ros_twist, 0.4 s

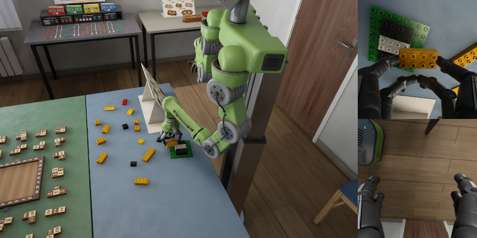R 87 -646 121, 0 0 -100, 38 -93 0, 126, tips 18 -74 147, 18 74 147, -18 74 147, -18 -74 147. L 292 -23 70, 1 1 -100, 92 40 1, 57, tips 19 37 146, 18 -36 146, -18 -6 139, -18 7 140. Base. Camera 283 972 1074, -3 -76 -65, -100 2 2

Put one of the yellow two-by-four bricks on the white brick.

right_twist: {linear: {x: -0.001, y: 0.000, z: 0.000}, angular: {x: 0.00, y: 0.00, z: 0.00}}
right_gripper: {position: 0.126}
right_thumb: {thumb_x: 0.000, thumb_y: 0.000, thumb_z: 0.000}
right_index: {index_x: 0.000, index_y: 0.000, index_z: 0.000}
right_middle: {middle_x: 0.000, middle_y: 0.000, middle_z: 0.000}
right_ring: {ring_x: 0.000, ring_y: 0.000, ring_z: 0.000}
left_twist: {linear: {x: -0.118, y: -0.063, z: -0.016}, angular: {x: 0.00, y: 0.00, z: -0.62}}
left_gripper: {position: 0.042}
left_thumb: {thumb_x: 0.000, thumb_y: 0.000, thumb_z: 0.000}
left_index: {index_x: 0.000, index_y: 0.000, index_z: 0.000}
left_middle: {middle_x: 0.000, middle_y: 0.000, middle_z: 0.000}
left_ring: {ring_x: 0.000, ring_y: 0.000, ring_z: 0.000}
cmd_vel: {linear: {x: 0.000, y: 0.000}, angular: {z: 0.000}}
